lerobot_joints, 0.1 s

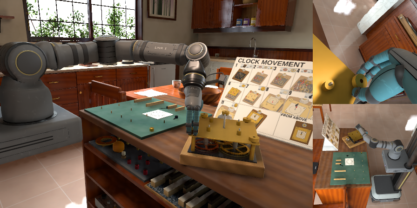R joints -5 83 -85 77 45 81 83, 368 -360 98, 0 -1 -100, -87 -50 1, 17, tips 11 24 104, 20 54 105, 5 53 105. Torso joints 594. Base. Camera -99 -719 323, 65 71 -26, 74 -67 1
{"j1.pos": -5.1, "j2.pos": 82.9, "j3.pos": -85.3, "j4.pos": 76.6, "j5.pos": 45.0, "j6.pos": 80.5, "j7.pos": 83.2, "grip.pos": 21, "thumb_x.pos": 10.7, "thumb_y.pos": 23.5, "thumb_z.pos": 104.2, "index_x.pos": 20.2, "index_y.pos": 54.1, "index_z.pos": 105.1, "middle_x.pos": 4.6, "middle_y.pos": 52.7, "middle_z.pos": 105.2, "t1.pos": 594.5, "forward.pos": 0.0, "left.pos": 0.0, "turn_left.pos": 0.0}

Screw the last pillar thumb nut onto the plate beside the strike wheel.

{"j1.pos": -6.4, "j2.pos": 82.5, "j3.pos": -86.9, "j4.pos": 78.4, "j5.pos": 45.5, "j6.pos": 79.2, "j7.pos": 79.1, "grip.pos": 25, "thumb_x.pos": 10.8, "thumb_y.pos": 21.5, "thumb_z.pos": 104.2, "index_x.pos": 20.2, "index_y.pos": 56.1, "index_z.pos": 105.1, "middle_x.pos": 4.7, "middle_y.pos": 54.7, "middle_z.pos": 105.2, "t1.pos": 593.2, "forward.pos": 0.0, "left.pos": 0.1, "turn_left.pos": 0.0}
